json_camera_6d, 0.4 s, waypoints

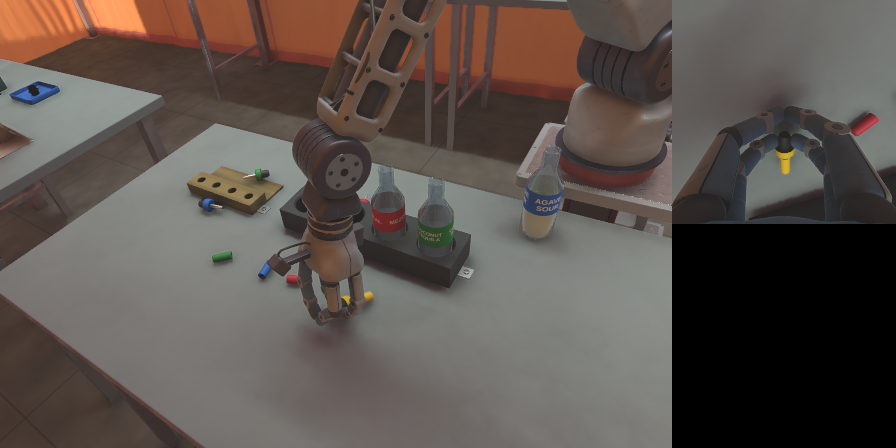R -10 128 684, -2 82 57, -59 -47 66, 0, tips 19 -6 146, 18 7 146, -18 15 147, -18 -14 147. Base. Camera 582, -13 -74 -66
{"arm": {"position": [-0.010, 0.128, 0.684], "rotation": [-0.810, 0.325, -0.488, -0.586, -0.471, 0.659], "gripper": 0.000, "thumb": [0.019, -0.006, 0.146], "index": [0.018, 0.007, 0.146], "middle": [-0.018, 0.015, 0.147], "ring": [-0.018, -0.014, 0.147]}, "base": [0.000, 0.000, 0.000]}

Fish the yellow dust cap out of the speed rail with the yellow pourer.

{"arm": {"position": [-0.020, 0.136, 0.682], "rotation": [-0.809, 0.298, -0.506, -0.586, -0.472, 0.659], "gripper": 0.000, "thumb": [0.019, -0.003, 0.145], "index": [0.018, 0.004, 0.145], "middle": [-0.018, 0.008, 0.145], "ring": [-0.018, -0.008, 0.145]}, "base": [0.000, 0.000, 0.000]}
